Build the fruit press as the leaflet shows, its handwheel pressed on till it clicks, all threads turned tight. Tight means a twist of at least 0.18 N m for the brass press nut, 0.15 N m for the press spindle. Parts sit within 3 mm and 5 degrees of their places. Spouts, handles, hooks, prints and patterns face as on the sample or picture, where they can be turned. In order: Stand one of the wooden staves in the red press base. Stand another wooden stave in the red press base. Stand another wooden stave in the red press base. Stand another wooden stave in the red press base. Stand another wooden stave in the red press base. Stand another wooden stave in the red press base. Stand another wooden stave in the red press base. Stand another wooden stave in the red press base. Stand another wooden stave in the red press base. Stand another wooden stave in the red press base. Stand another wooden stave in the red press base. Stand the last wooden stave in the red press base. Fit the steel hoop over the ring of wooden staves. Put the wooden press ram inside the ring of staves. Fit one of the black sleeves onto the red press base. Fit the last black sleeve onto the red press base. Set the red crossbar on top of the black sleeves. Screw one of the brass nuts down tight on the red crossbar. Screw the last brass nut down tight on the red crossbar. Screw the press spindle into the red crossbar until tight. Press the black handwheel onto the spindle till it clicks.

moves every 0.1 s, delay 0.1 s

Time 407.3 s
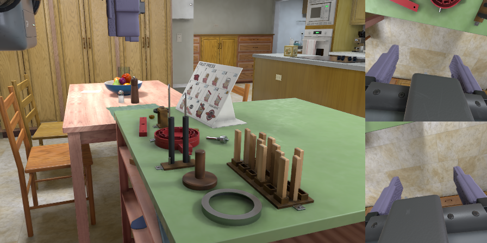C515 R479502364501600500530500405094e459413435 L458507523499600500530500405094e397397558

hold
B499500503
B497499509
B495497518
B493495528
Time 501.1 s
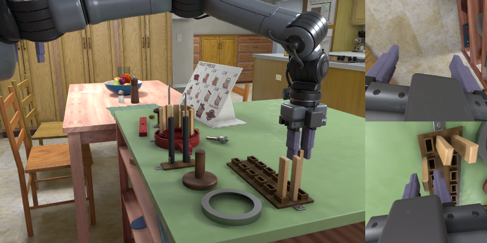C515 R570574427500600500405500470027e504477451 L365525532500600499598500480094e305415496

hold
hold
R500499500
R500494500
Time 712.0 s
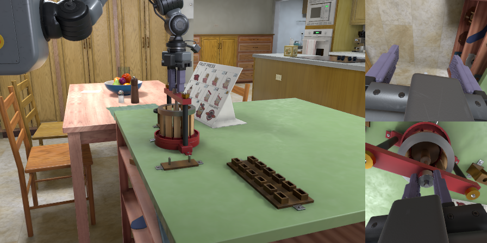C515 R495549521500600500431500572027e451437565 L326525583500600499599500515094e282415528

R499498500499552500500
R499498500500552500500e498491492
R499498500499552500500
R499498500499552500500
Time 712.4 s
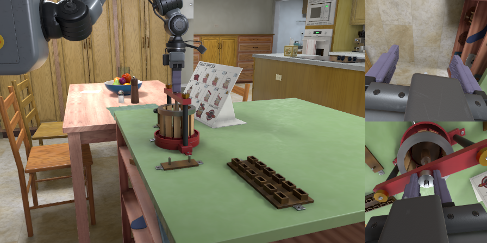C515 R495549521501600500503500600027e451434562 L325525583500600499599500515094e282415528

R499498500500552500500e498491491
R499498500500552500500
R499498500500552500500
R499497500500552500500
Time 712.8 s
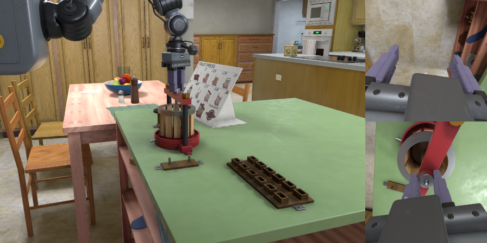C515 R495549521500600500573500568027e451430559 L326525583500600499599500515094e282415528

R499497500500552500500e498491490
R500497500500552500500
R500497500500552500500
R500497500500553500500
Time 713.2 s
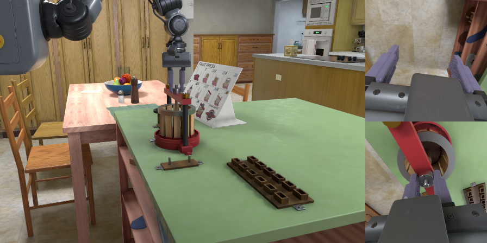C515 R495549521500600500600500497027e451428555 L325524583500600499599500515094e282415528

R500497500500553500500e497491489
R500497500499553500500
R500498500500549500500
R501498501500531500500
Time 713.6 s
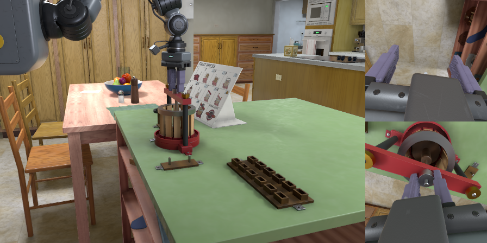C515 R495549520500600499568499427028e450425551 L325525583500600499599500515094e282415528

R501498501500512500500
hold
hold
hold
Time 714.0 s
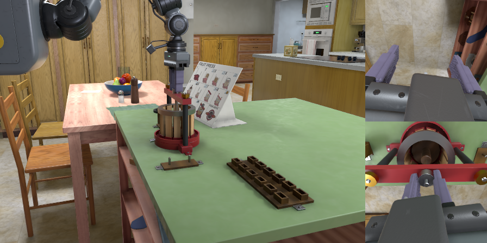C515 R495549521500600500546500411027e450424550 L325525583500600499599500515094e282415528

hold
R500499500500501500513
hold
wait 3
R500500500
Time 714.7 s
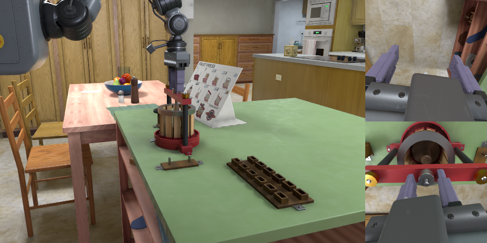C515 R495549521500600500545500411040e450424550 L325525583500600499599500515094e282415528

R500500500500490500500
R500500500500471500500e500502502
R500500500500459500500
R500500500501455500500
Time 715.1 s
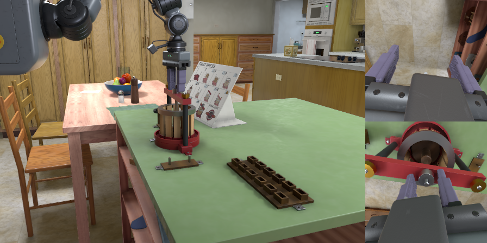C515 R495549521500600500569500427040e450424551 L325525583500600499599500515094e282415528

R500496500500465500500
R500489500500483500500
R499481505500494500503
R498474512500495500500
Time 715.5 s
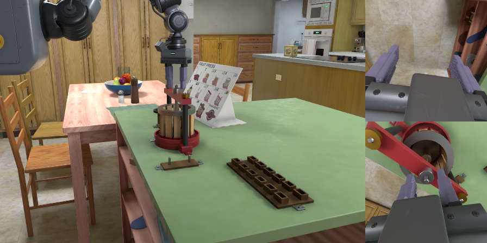C515 R495545521500600500592500461040e448425553 L325525583500600499599500515094e282415528

R496475522500491500500
R494484533500486501500
R492495541500483501500
R492503544500482500500e481503511
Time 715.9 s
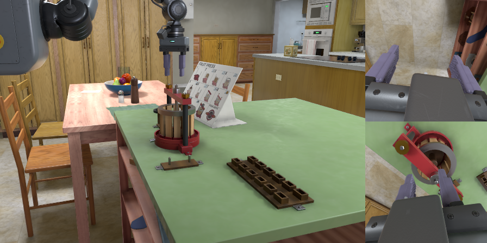C515 R493537532500600500597500477043e436422556 L325525583500600499599500515094e282415528

R492509543500482500500
R492513543500482500500
R492515544501481500500
R491516544501481500500
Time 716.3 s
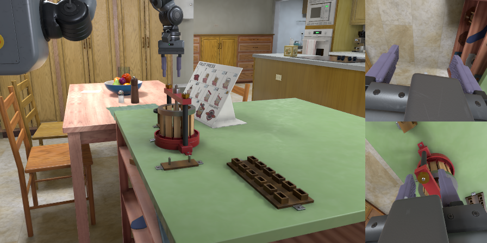C515 R490541552500600499600500504043e429425562 L326525583500600499599500515094e282415528

R492517543500482500500
R492517544500482500500
R492517544501482500500e497513513
R492517543501481500500e498513513
